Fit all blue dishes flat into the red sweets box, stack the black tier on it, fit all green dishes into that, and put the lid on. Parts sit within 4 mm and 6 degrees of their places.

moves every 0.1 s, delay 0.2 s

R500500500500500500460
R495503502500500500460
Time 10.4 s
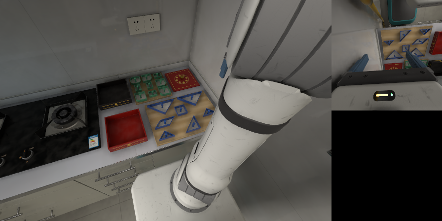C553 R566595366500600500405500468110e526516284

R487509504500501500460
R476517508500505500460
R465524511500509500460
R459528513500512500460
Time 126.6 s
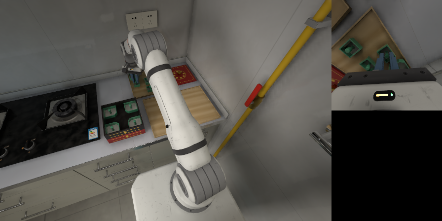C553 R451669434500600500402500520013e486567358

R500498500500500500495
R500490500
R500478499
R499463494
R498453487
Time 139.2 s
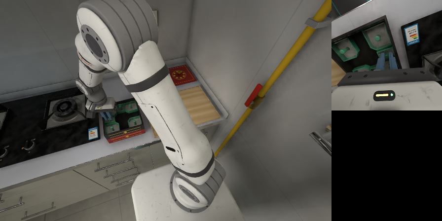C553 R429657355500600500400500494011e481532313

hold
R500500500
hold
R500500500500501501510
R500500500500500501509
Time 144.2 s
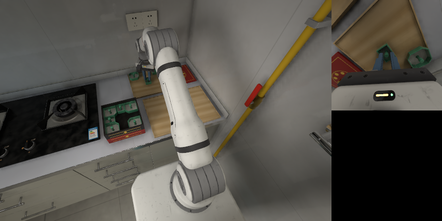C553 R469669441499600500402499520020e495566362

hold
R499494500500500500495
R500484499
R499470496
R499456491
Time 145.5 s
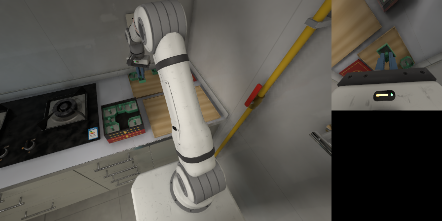C553 R464645416500600501402499520011e496541340

R489500446
R489500446
R488500446
R488500446
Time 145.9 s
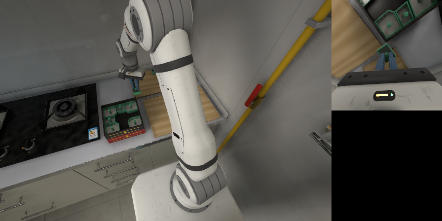C553 R459645393500600501402499520011e496532326

R488499446
R488499447
R489500448
R489501451
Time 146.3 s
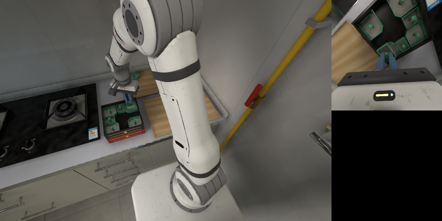C553 R454645373500600501402500520011e497525313

R491502460
R494503473
R497504486
R499504495
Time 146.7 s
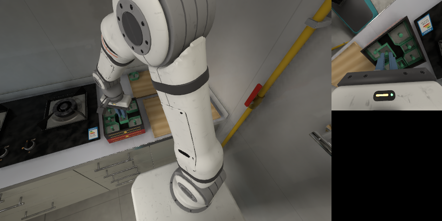C553 R449645350500600501402500520011e498522303

R500503499
hold
R500500500
hold
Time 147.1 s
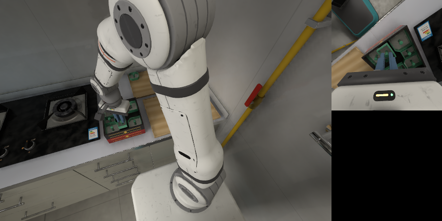C553 R448647346500600500402500520011e498522302

hold
R500502501
R501504502500501500500
R501507502
R500509501
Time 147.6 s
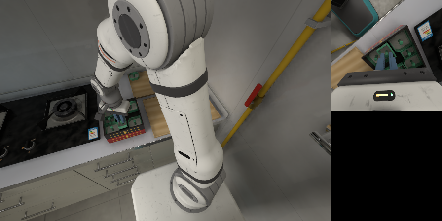C553 R448648346500600500402500520011e497522302

R500510500
R500511500
R500511500
R500511500
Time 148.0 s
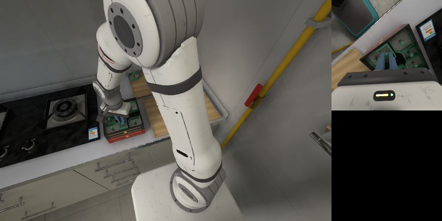C553 R448652347500600500402500521011e495523304

R500510499
R501509498
R501507499
R500505500
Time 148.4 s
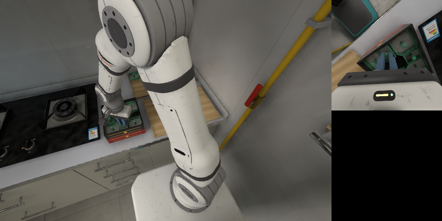C553 R448657346500600500402500521011e493525306

hold
hold
R500501500500500500510
R500501500500500500509
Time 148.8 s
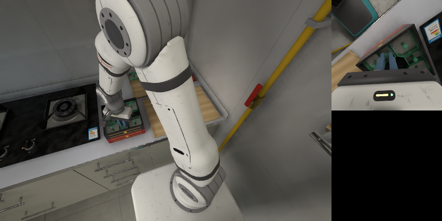C553 R448658346500600500402500521011e491525308

hold
hold
R500497500
R501489501
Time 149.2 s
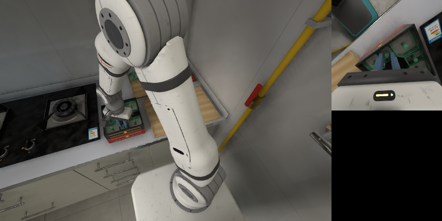C553 R448659346500600500402500521020e491526308

R502481506
R507482524500499500500
R512488543500498499500
R515495554499496499500
